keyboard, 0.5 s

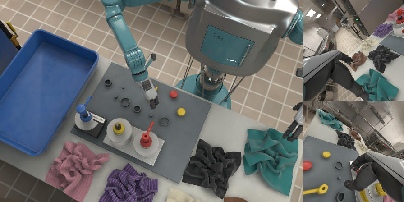R -3 1141 471, 0 100 0, 44 0 -90, 42, tips 15 19 124, 24 75 125, 6 76 126. L 500 954 304, 0 100 0, 43 0 90, 96, tips 15 12 123, 21 -106 124, 4 -106 125. Base. Camera 2198, 0 93 37, 100 0 0

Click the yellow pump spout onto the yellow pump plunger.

R> d5 f76 w48
